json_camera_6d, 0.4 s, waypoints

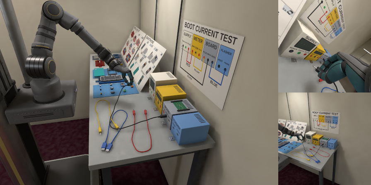R -53 -50 962, 29 92 25, 72 -4 -69, 8, tips 14 30 103, 18 50 104, 3 51 105. Base. Camera 541, 2 -87 -49
{"arm": {"position": [-0.053, -0.050, 0.962], "rotation": [0.630, -0.382, 0.676, 0.718, -0.043, -0.694], "gripper": 0.008, "thumb": [0.014, 0.030, 0.103], "index": [0.018, 0.050, 0.104], "middle": [0.003, 0.051, 0.105]}, "base": [0.000, 0.000, 0.000]}

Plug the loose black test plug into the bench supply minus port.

{"arm": {"position": [-0.018, -0.034, 1.001], "rotation": [0.831, -0.429, 0.353, 0.521, 0.379, -0.765], "gripper": 0.000, "thumb": [0.015, 0.041, 0.099], "index": [0.018, 0.042, 0.101], "middle": [0.004, 0.048, 0.103]}, "base": [0.000, 0.000, 0.000]}
